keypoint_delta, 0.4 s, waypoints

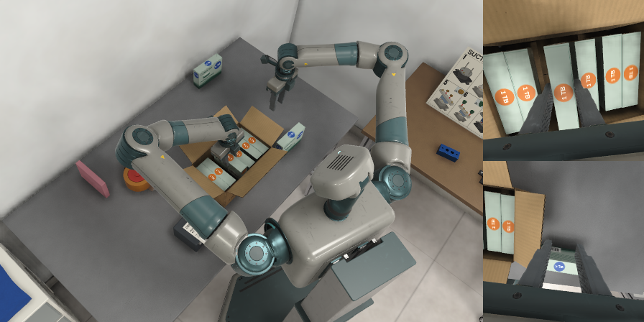R 252 1351 1077, 0 100 0, 65 0 76, 41. L 77 1443 872, 11 98 14, 64 -17 75, 35. Base. Camera 1574, 7 86 51, 100 -8 0

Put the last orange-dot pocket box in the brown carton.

R500500500 L501531501506498507493501492 B500500500
